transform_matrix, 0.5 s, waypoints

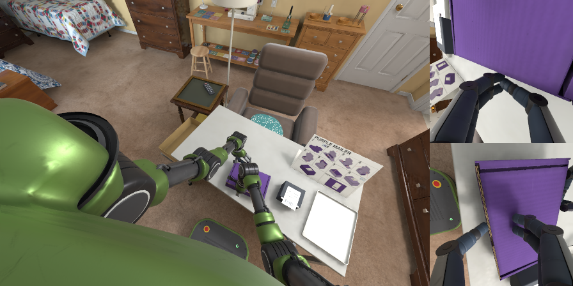R 424 15 799, 31 0 -95, 95 -1 31, 40, tips 0 -30 144, 12 27 146, -12 26 146. L 585 30 777, -5 -67 -74, -3 75 -67, 0, tips 0 6 145, 12 -3 146, -12 -2 146. Base. Camera 97 31 1720, 48 24 -84, 44 -90 0
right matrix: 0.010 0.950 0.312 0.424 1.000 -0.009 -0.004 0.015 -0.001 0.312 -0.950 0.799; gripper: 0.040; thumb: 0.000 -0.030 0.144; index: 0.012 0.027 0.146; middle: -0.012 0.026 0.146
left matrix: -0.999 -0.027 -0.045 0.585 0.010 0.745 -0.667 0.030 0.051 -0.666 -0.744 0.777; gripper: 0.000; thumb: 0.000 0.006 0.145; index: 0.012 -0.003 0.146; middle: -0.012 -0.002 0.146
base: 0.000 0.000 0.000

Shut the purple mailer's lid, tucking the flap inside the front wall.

right matrix: -0.007 0.944 0.331 0.422 1.000 0.007 0.002 0.014 0.000 0.331 -0.944 0.813; gripper: 0.039; thumb: 0.000 -0.031 0.145; index: 0.012 0.025 0.146; middle: -0.012 0.024 0.146
left thumb: 0.000 0.005 0.144; index: 0.012 -0.001 0.145; middle: -0.012 -0.001 0.146
